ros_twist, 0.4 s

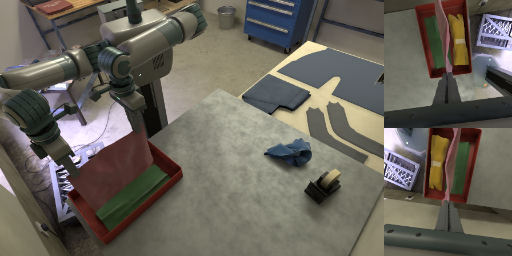R 582 -486 279, 0 0 -100, 98 21 0, 3. L 533 -256 279, 0 0 -100, -98 -20 0, 3. Base. Camera 1130 -391 887, -58 35 -73, 56 83 -5

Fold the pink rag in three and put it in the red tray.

right_twist: {linear: {x: -0.011, y: 0.007, z: -0.034}, angular: {x: 0.00, y: 0.00, z: 0.00}}
right_gripper: {position: 0.003}
left_twist: {linear: {x: -0.010, y: 0.008, z: -0.037}, angular: {x: 0.01, y: 0.00, z: 0.02}}
left_gripper: {position: 0.003}
cmd_vel: {linear: {x: 0.000, y: 0.000}, angular: {z: 0.000}}
